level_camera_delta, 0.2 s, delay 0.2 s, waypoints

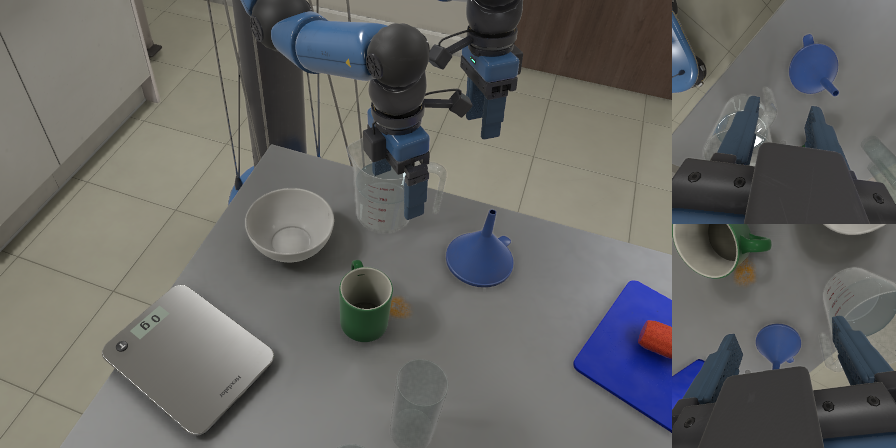R 92 664 651, 7 100 -3, -40 5 92, 94. L 232 635 768, 7 99 -13, 23 -15 -96, 49. Camera 1760, 0 75 66, 100 0 0

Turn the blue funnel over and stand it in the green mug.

R501500499 L509517482489530486500
